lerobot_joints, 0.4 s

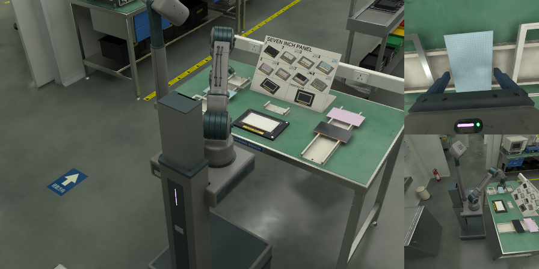R joints -31 45 8 87 -8 49 130, 528 338 30, 0 -1 -100, -100 -4 0, 105. Torso joints 462. Base. Camera -1066 -863 1218, 62 51 -60, 62 -78 -3
{"j1.pos": -30.6, "j2.pos": 44.5, "j3.pos": 8.1, "j4.pos": 87.2, "j5.pos": -8.0, "j6.pos": 49.3, "j7.pos": 129.6, "grip.pos": 95, "t1.pos": 461.6, "forward.pos": 0.0, "left.pos": 0.0, "turn_left.pos": 0.0}

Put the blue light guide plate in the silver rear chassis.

{"j1.pos": -30.6, "j2.pos": 44.5, "j3.pos": 8.1, "j4.pos": 87.3, "j5.pos": -8.0, "j6.pos": 49.3, "j7.pos": 129.6, "grip.pos": 82, "t1.pos": 461.6, "forward.pos": 0.0, "left.pos": 0.0, "turn_left.pos": 0.0}
